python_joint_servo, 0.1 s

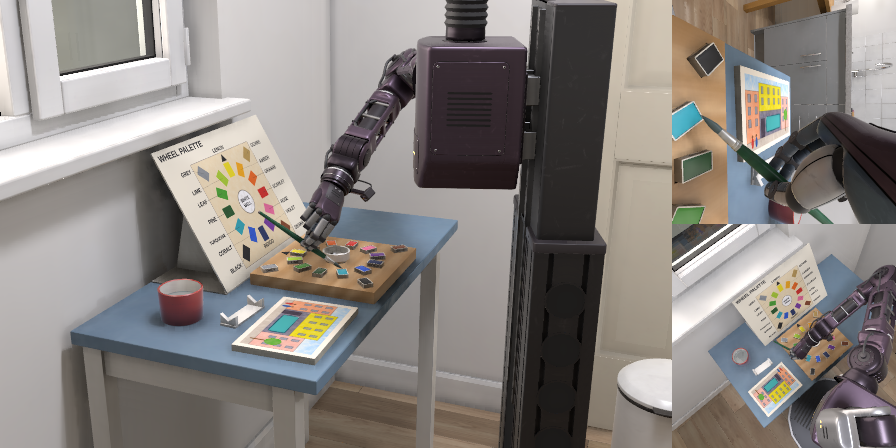R joints 62 81 -108 137 40 -14 -40, 320 -147 102, 60 13 -79, -22 98 0, 8, tips 12 28 104, 19 49 105, 6 48 105, -9 36 47, -18 35 43. Torso joints 632. Base. Camera 131 1308 623, 9 -95 -31, -100 -9 -1
arm.servo_j([1.079, 1.407, -1.881, 2.394, 0.691, -0.245, -0.698])
arm.gripper.move(0.008)
arm.move_thumb(0.012, 0.028, 0.104)
arm.move_index(0.019, 0.049, 0.105)
arm.move_middle(0.006, 0.048, 0.105)
arm.move_ring(-0.009, 0.036, 0.047)
arm.move_little(-0.018, 0.035, 0.043)
torso.move(0.632)
base.move(0.000, 0.000, 0.000)

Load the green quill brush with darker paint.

arm.servo_j([0.916, 1.315, -1.698, 2.420, 0.429, -0.379, -0.390])
arm.gripper.move(0.000)
arm.move_thumb(0.013, 0.043, 0.099)
arm.move_index(0.019, 0.043, 0.103)
arm.move_middle(0.005, 0.040, 0.101)
